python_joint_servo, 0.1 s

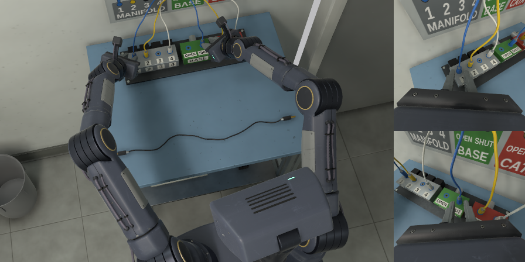R joints -2 59 7 64 -8 18 150, 753 -68 90, 63 37 -69, 53 -85 3, 21. L joints 10 54 8 65 12 23 123, 749 191 91, 63 -36 -68, -52 -85 -4, 21. Torso joints 530. Base. Camera -170 176 1543, 39 -9 -92, -21 -98 0
right.servo_j([-0.036, 1.033, 0.131, 1.113, -0.139, 0.310, 2.619])
right.gripper.move(0.021)
left.servo_j([0.173, 0.948, 0.132, 1.130, 0.214, 0.400, 2.142])
left.gripper.move(0.021)
torso.move(0.530)
base.move(0.000, 0.000, 0.000)

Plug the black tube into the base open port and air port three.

right.servo_j([-0.066, 0.942, 0.071, 1.164, -0.148, 0.447, 2.563])
right.gripper.move(0.036)
left.servo_j([0.099, 0.864, 0.022, 1.175, 0.139, 0.516, 2.177])
left.gripper.move(0.035)
base.move(0.000, 0.000, 0.001)
